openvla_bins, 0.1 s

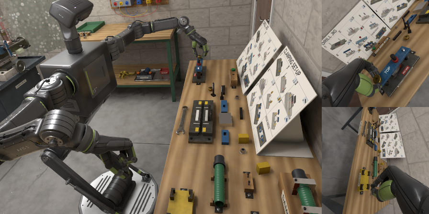R -91 177 671, 37 90 22, 68 -43 59, 0, tips 14 37 123, 19 48 125, 6 44 68, -10 41 60, -22 40 55. L 239 -318 1545, 10 84 54, -86 -20 47, 21, tips 16 -29 124, 24 -66 125, 6 -66 125, -10 -41 57, -22 -41 52. Base. Camera 703, -12 -83 -54

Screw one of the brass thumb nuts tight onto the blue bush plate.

128 128 128 128 128 128 0 128 128 128 128 128 128 128 128 128 128 128 128 128 128 128 128 128 128 132 154 146 23 128 134 129 128 125 128 128 125 128 128 128 129 128 129 129 128 128 128
